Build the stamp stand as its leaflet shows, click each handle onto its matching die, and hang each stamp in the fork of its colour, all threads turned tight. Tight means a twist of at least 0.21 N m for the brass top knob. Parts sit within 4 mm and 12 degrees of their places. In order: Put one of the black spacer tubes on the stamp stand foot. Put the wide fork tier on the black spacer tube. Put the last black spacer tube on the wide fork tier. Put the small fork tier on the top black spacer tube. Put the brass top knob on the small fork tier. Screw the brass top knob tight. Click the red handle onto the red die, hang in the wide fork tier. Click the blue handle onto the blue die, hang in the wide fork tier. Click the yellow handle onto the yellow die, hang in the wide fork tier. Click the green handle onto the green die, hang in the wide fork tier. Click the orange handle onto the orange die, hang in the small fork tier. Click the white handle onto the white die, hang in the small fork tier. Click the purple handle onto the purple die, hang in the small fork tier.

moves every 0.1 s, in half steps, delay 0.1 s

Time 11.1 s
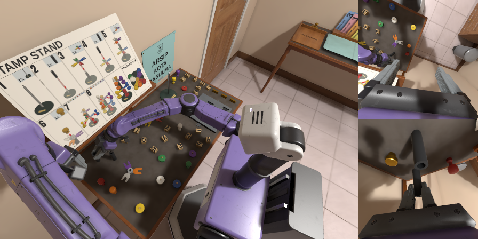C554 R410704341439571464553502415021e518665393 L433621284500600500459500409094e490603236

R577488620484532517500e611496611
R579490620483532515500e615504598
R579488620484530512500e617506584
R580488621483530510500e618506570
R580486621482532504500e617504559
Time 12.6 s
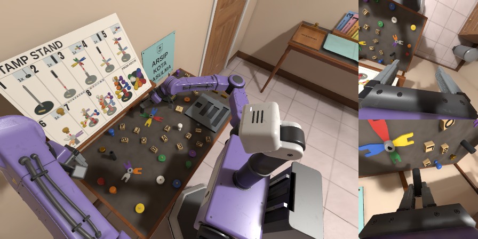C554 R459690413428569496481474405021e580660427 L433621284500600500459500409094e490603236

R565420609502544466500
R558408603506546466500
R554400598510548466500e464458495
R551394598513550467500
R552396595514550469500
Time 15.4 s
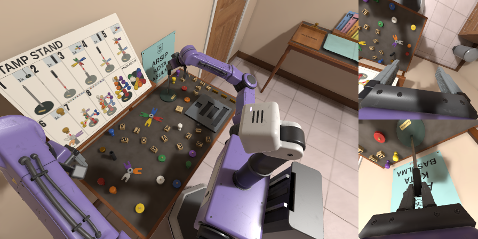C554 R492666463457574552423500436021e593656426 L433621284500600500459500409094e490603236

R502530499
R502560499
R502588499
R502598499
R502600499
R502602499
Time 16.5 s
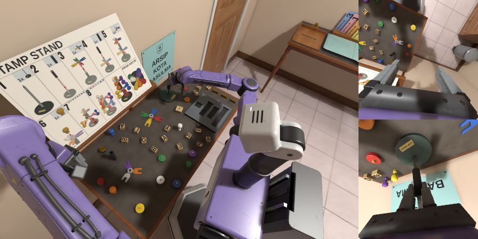C554 R492697463457574552423500436021e599662425 L433621284500600500459500409094e490603236

R502560499
R502538499
hold
hold
hold
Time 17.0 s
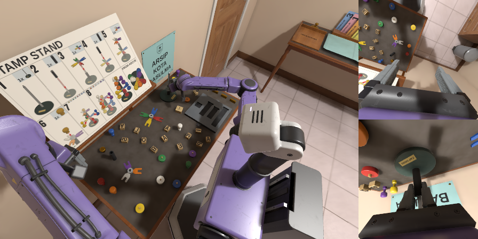C554 R492709463457574552423500436021e599663425 L433621284500600500459500409094e490603236

R502498499500500500525
hold
hold
hold
hold
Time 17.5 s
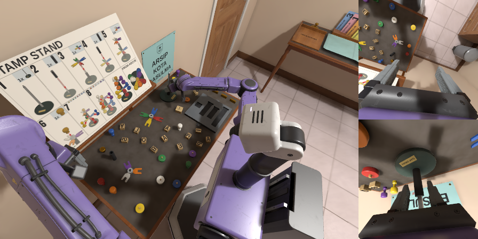C554 R492709463457574552423500436046e599663425 L433621284500600500459500409094e490603236

hold
R511478481499498498500
R520460459496494495503
R517460423489484490500
R504476396481472483500
R488498377477462475500
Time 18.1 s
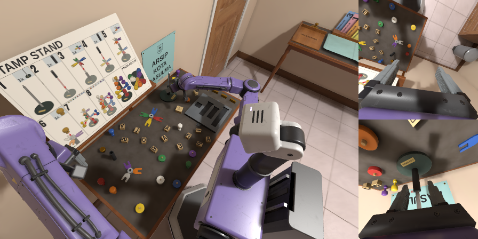C554 R495704456457577547426500433049e602664424 L433621284500600500459500409094e490603236

R478508371475458472500
R475516368476456469500
R474516366478456468500e439484516
R476516367479456466500
R476518372481456465500
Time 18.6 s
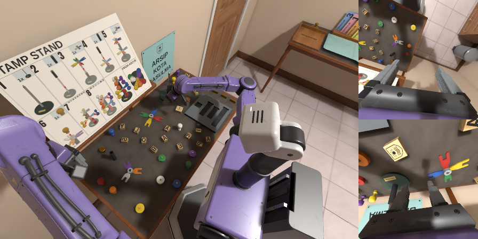C554 R490706431464590523448501414049e595661426 L433621284500600500459500409094e490603236

R477526387484458468500
R476530407486462471500
R483526442491474480500
hold
R497506490
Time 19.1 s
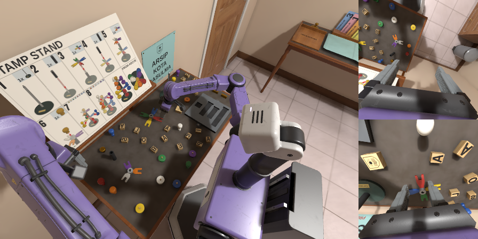C554 R486711411479598506472500404049e580657427 L433621284500600500459500409094e490603236

hold
hold
hold
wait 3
R488526503499500494500
R477552507497500490500
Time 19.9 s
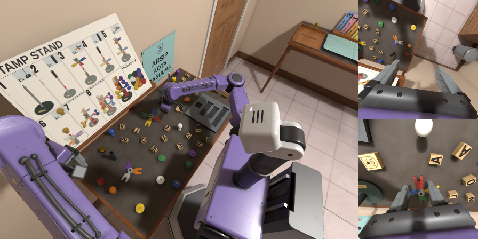C554 R486711411480598505473500404049e579657427 L433621284500600500459500409094e490603236

R473572508496500482500
R475570508494500478500
R485560505492502475500e434512492
R492548502494500474500
R497532499495500480500
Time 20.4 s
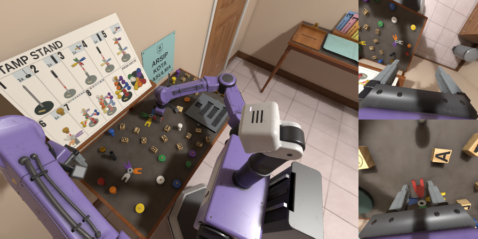C554 R481724412493600502472500404049e568658426 L433621284500600500459500409094e490603236

hold
hold
hold
hold
R500500500500500500460
R500500500500500500460
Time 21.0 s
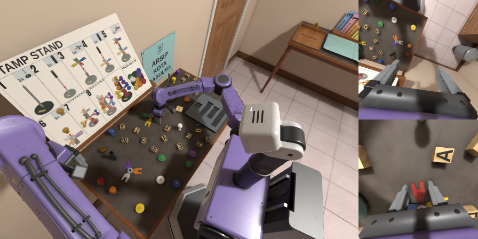C554 R481727412500600500472500404049e563659425 L433621284500600500459500409094e490603236

R500500500500500500460
hold
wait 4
R501488502505502520500
R502478504511500537500
R513466509512494543500
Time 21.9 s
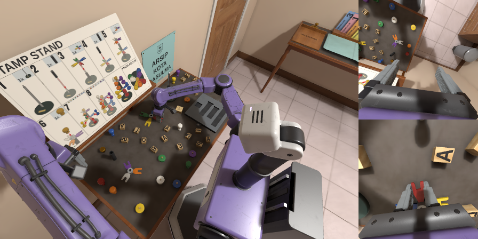C554 R481726412496600502472500404029e564659425 L432621284500600500459500409094e490603236

R526458517508484536500
R532436535503478516500
R531416552500472500500
R528398564499470489500
R526388569498470486500
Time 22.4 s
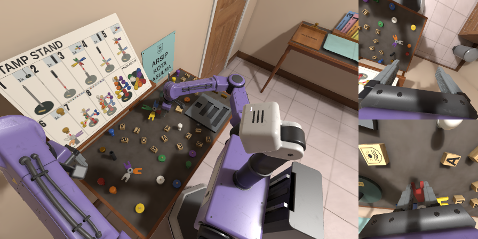C554 R486715418479598504484500401029e580659427 L433621284500600500459500409094e490603236

R526384569499470485500e499480498
R527384571499470485500
R527384571501470484500
R527384571501470484500
R527384571501468484500
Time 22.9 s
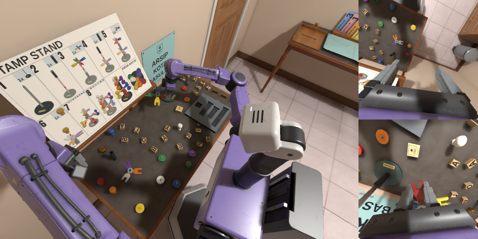C554 R492692432489599500505500400029e580655427 L433621284500600500459500409094e490603236

R527386571502468486500
R528398573502470486500
R526418569503474488500
R520446550505482491500
hold
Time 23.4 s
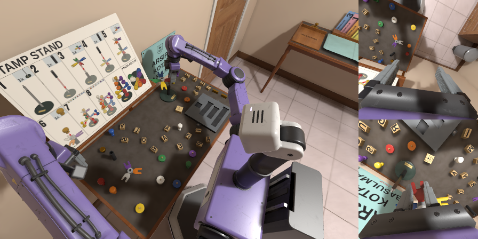C554 R497672447499600499525500403029e574646425 L433621284500600500459500409094e490603236

hold
hold
hold
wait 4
R514500533e499508503
R528500569498500501500e497514504
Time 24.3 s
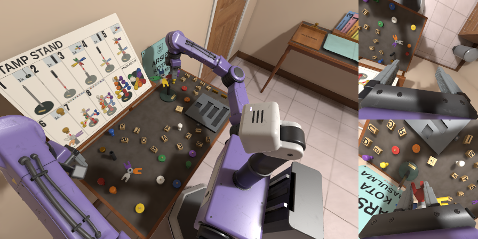C554 R498670449500600501528501404029e573645424 L433621284500600500459500409094e490603236

R540502594498502501500
R541504596
R533514573
R521526548
R511532523
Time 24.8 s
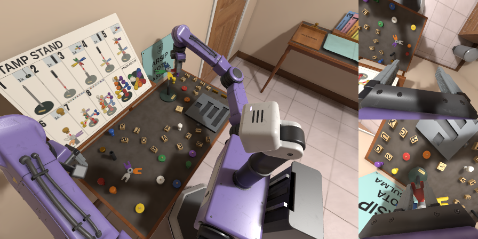C554 R505671465500600500527500404029e572647425 L433621284500600500459500409094e490603236

R505534511
R502528504500500500500
R500522500
R499512498
hold
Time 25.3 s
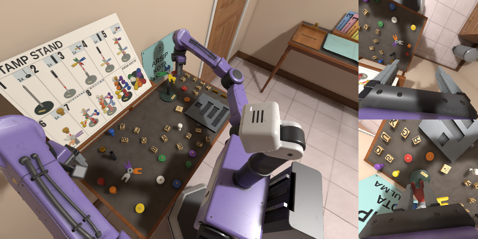C554 R506678467500600500527500404029e573649426 L433621284500600500459500409094e490603236

R500502500
R500500500
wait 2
R500526500
R500556500
R500584500
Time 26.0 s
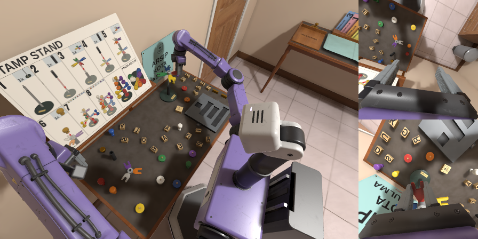C554 R506679467500600500527500404029e574650426 L433621284500600500459500409094e490603236

R500592500
R500590500
R500582500e513530505
R499570498e511528504
R500556500
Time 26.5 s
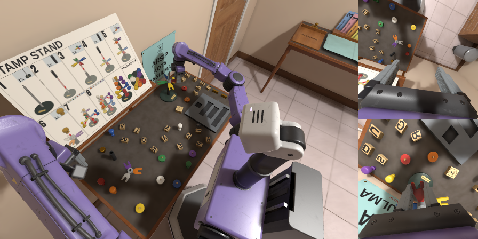C554 R506696467500600500527500404029e578656427 L433621284500600500459500409094e490603236

R500534500
R500516500
hold
hold
hold
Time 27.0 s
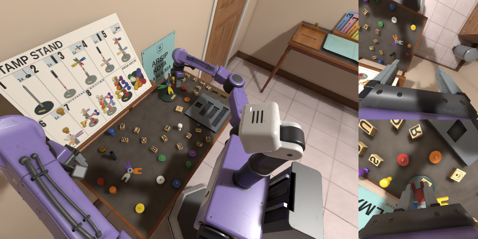C554 R506703467500600500527500404029e579659427 L433621284500600500459500409094e490603236

R500500500500500500519
hold
hold
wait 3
R497466490500498504500
R493438477498496510497
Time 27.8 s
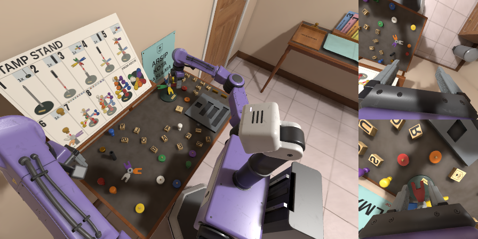C554 R506703467500600500527500404048e579659427 L433621284500600500459500409094e490603236

R485432441494494520500
R479454406492490530500
R473486378490490536500
R468508369489488536500
R463524367488488535500
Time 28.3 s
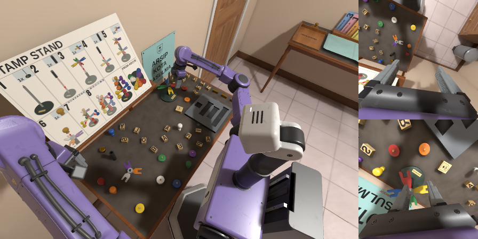C554 R503694455486599497531501405045e587658427 L433621284500600500459500409094e490603236

R457532368489488532500
R449540369490488529500
R444542374489488528500
R436546380490488525500
R431548384489488523500
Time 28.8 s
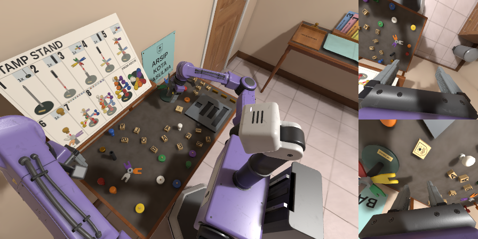C554 R494700429465593489538503408045e595661426 L433621284500600500459500409094e490603236

R425548385490488520500
R422544387491488518500e445508511
R417536387492486515500e429508509
R415526388492486515500e421510507
R413516387491486513500
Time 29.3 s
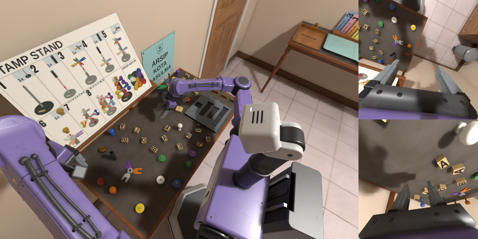C554 R479709406455587480545503411045e587662427 L433621284500600500459500409094e490603236

R413506387491486513500
R413496387493486512500
R413490387492486511500
R413482388494488510500e396502481
R412478389493488508500
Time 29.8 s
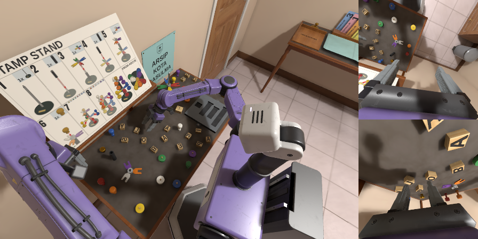C554 R462710384450582470554502416045e569662427 L433621284500600500459500409094e490603236

R412476389493488508500
R413478391491486509500
R416482398491488509500
R425488412491488509500e421510460
R447492439493492508500
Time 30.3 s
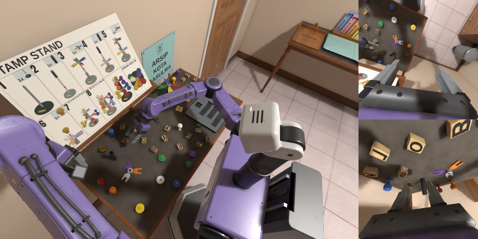C554 R444706362450577462561500421045e548661420 L433621284500600500459500409094e490603236

R470498465
hold
hold
hold
hold
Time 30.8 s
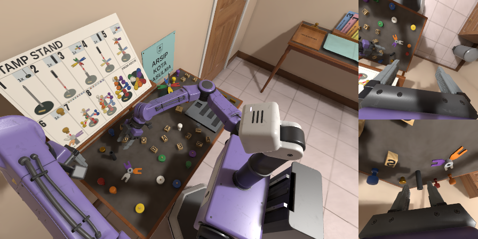C554 R438705355448574457564500423045e541663416 L433621284500600500459500409094e490603236

R500500500
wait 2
R477508480
R455520462
R442532448
R444538452e445520455
R455538462
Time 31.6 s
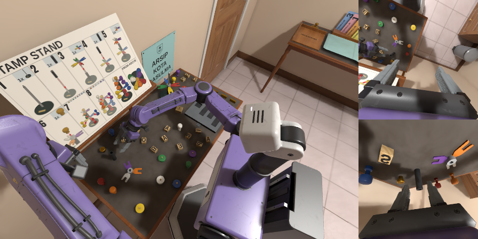C554 R432708350449574457564500423045e535663412 L433621284500600500459500409094e490603236

R469534473
R481522484
hold
hold
R500502500
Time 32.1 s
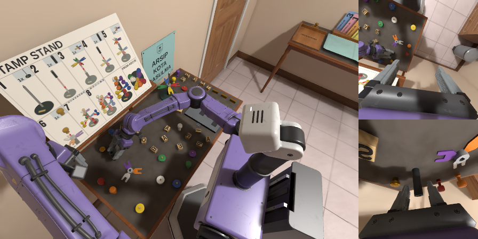C554 R426713345448574457564500423045e529667407 L433621284500600500459500409094e490603236

hold
hold
R500500500500500500460
R500500500500500500460
R500498500500500500469
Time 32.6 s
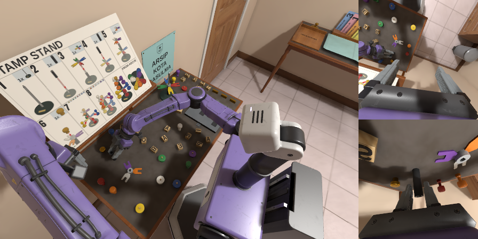C554 R426714345448574457564500423020e529667407 L433621284500600500459500409094e490603236

hold
hold
R500500500
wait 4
R505468511501508502500
R512440525502516504500
R529432561503528510500e553458546
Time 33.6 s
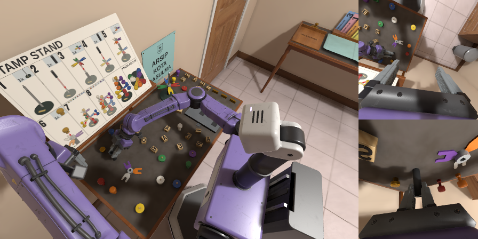C554 R426713345448574458563500422020e529666407 L433621284500600500459500409094e490603236

R548448592501538517500e587470567
R563468618500544522500e615486578
R567478627497544526500e623496572
R571484630493544523500e627504561
R570482628492542521500e629512552
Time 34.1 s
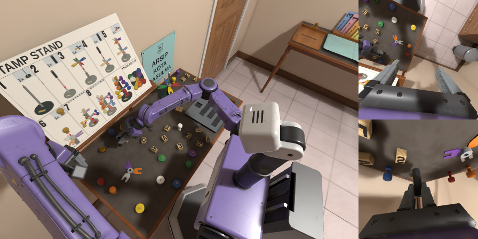C554 R435703363431567473542507409020e545660419 L433621284500600500459500409094e490603236

R571480630491542518500e625514538
R569476631488542512500e623514530
R567470632486542507500
R566464630482542500500
R564456629481542493500
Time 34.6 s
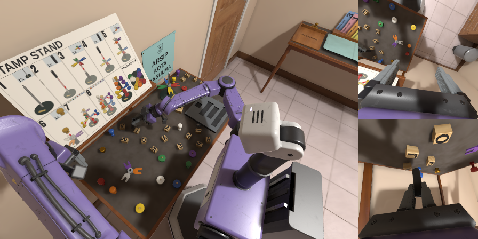C554 R449699389418557491513503401020e571663427 L433621284500600500459500409094e490603236

R563450627478540486500
R562444625477540480500
R559438625477540475500
R558432621480542472500
R556424617483546468500
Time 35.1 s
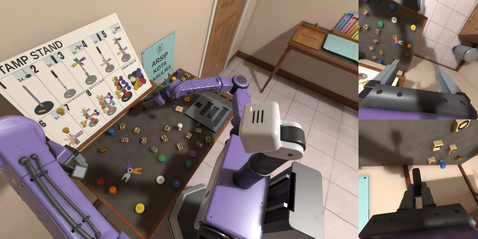C554 R462689415423564506483489402020e586660427 L433621284500600500459500409094e490603236

R553416610485548465500
R550406605489552463500e457460498
R548398597494556461500e438454496
R548394592499558461500e429442492
R550402587502558466500e437440488
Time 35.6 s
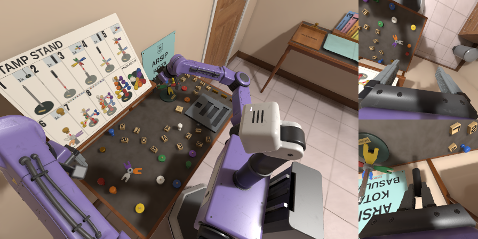C554 R473672437445581521449487415020e583654427 L433621284500600500459500409094e490603236

R551418580504552471500e449446487
R539448554502538481500
R523472529
hold
hold
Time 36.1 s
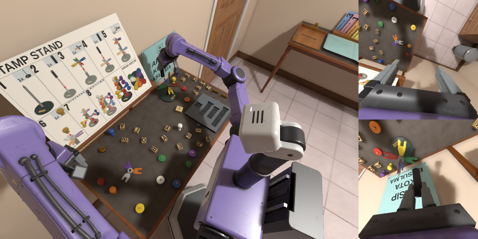C554 R482658451469588536423499436020e574645425 L433621284500600500459500409094e490603236

R500498500502500499500
hold
hold
hold
hold
hold
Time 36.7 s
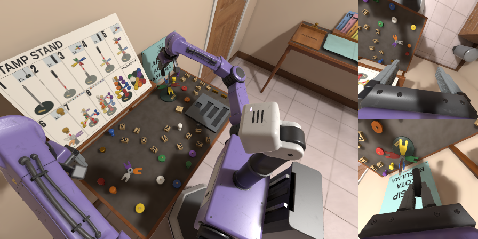C554 R482657451470588537423500436020e574645425 L433621284500600500459500409094e490603236

hold
R517500521509500509500
R536502543519500516500
R553502564526500523500
R556506566529500524500
R544520550522500518500
R528536531515500513500
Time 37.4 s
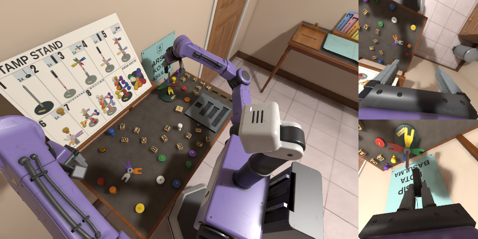C554 R488658460461580546423500436020e585650426 L433621284500600500459500409094e490603236

R511544515
R503542505
R500530500
hold
hold
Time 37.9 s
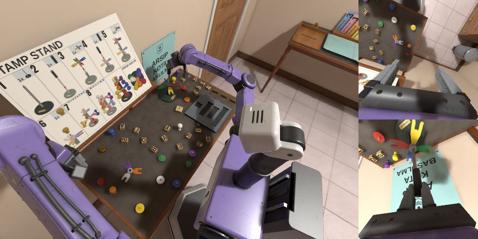C554 R492665464457574552423500436020e592656426 L433621284500600500459500409094e490603236

hold
R500500500
hold
R500516500
R500548500
R500578500
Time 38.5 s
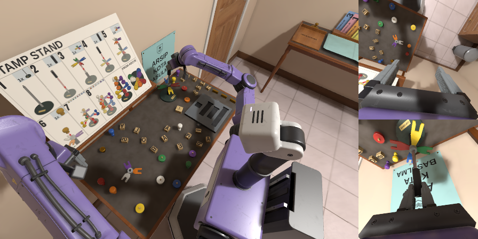C554 R492667464457574551423500436020e593656426 L433621284500600500459500409094e490603236

R500594500
R500590500
R502576499
R502554499
R502530499
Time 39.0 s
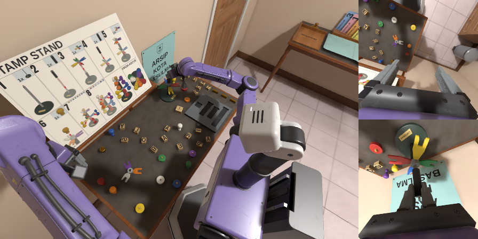C554 R492684464457574552423500437020e596660425 L433621284500600500459500409094e490603236

hold
hold
hold
R500500500500500500526
hold
hold
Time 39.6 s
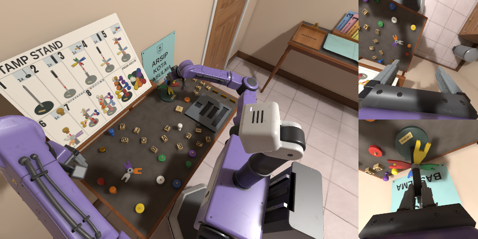C554 R492686463457574551423500436031e597661425 L433621284500600500459500409094e490603236

hold
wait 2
R509478473499494498500
R516464441496486495497
R507468404494476492500
R492492375490468489500
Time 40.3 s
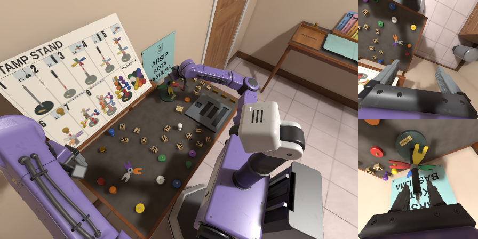C554 R493683459456575549425500433043e599661425 L433621284500600500459500409094e490603236

R473514360490464489500
R466528354489462487500
R461534353489462487500
R463534354491462486500e453486509
R463536354492462488500e446488508
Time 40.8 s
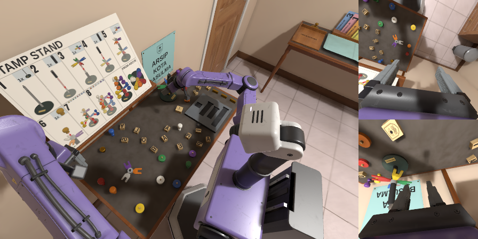C554 R488686431452581533444500417043e596659425 L433621284500600500459500409094e490603236

R463536354492462488500
R462536354491464486500
R462534356493464486500
R464536355495464485500
R465536357496464487500e407482496
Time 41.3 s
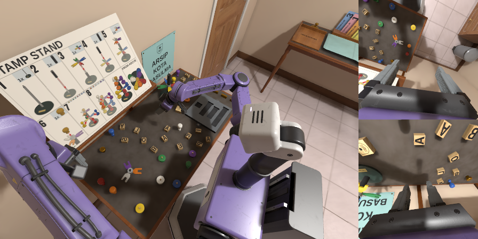C554 R480693402454587517467500406043e583655427 L433621284500600500459500409094e490603236

R465536357496464487500
R465534357496464487500
R465534357496464487500
R465534357498464486500e386486466
R466534359498464487500e384494456
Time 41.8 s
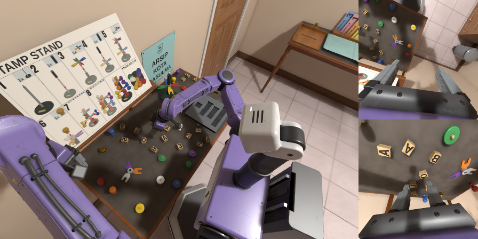C554 R473700373460592504491500400043e563651424 L433621284500600500459500409094e490603236

R466534359500464487500e381498446
R464534360500464487500e383500436
R464534360500464487500e385504426
R464534360502462486500e390510417
R463534362502462486500e398514411
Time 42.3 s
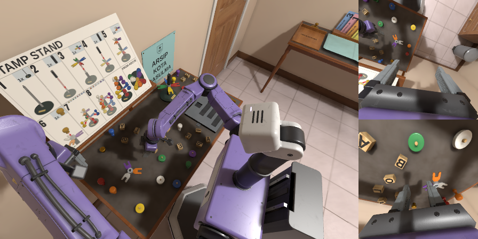C554 R466708345470595495516500401043e539650413 L433621284500600500459500409094e490603236

R459536378504460485500e408522409
R458536398505460487500e419528410
R468526433503470492500
R481514465
hold
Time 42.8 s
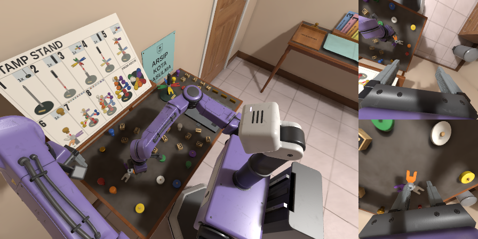C554 R459714323481598492540500409043e520654395 L432621284500600500459500409094e490603236

hold
R501498502500500500500
hold
R500500500
hold
